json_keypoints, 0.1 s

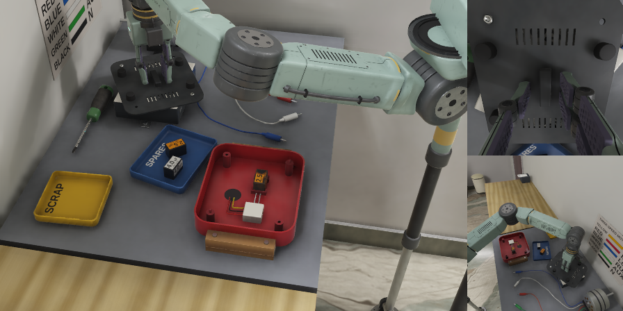R 734 -264 69, -1 0 -100, -97 -25 1, 36. Base. Camera 659 885 886, -6 -73 -68, -100 8 0
{"arm": {"points": [735.0, -263.9, 189.1, 761.4, -257.2, 68.9, 706.9, -271.3, 69.3]}, "base": [0.0, 0.0, 0.000]}

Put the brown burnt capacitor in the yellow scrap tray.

{"arm": {"points": [735.0, -263.8, 200.1, 761.4, -257.2, 79.9, 706.9, -271.3, 80.3]}, "base": [0.0, -0.1, 0.000]}
